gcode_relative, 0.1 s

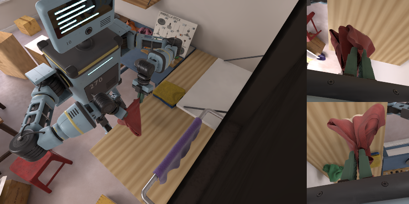R 366 -92 1079, -1 37 -93, -100 -2 0, 6. L 362 39 1062, 1 -37 -93, 100 4 0, 5. Base. Camera 814 -341 1854, -39 43 -81, 77 64 -4

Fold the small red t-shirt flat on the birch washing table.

T1 G91 G1 X0.0 Y0.0 Z0.0 A0.0 B0.0 C0.0 S6.9
T2 G91 G1 X0.0 Y0.0 Z0.0 A0.0 B0.0 C0.0 S0.0
M100 (base) 0.0 0.7 0.1
